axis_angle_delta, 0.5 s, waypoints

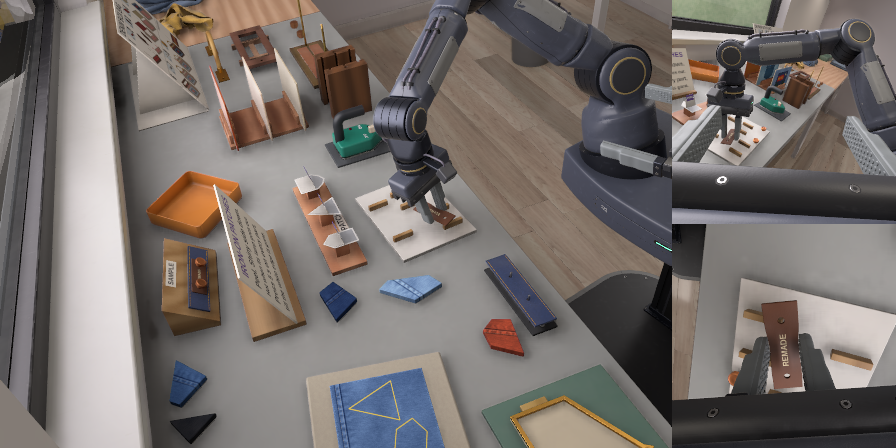R 488 -214 54, -22 7 -97, 96 16 -21, 26. L 345 54 318, 23 -97 -7, -94 -24 24, 110. Camera 1012 494 826, -31 -68 -66, -85 51 -13

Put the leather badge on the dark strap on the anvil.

right position: 0.8 4.1 1.1; rotation: -0.01 -0.09 1.00 32.8; gripper: 2.6
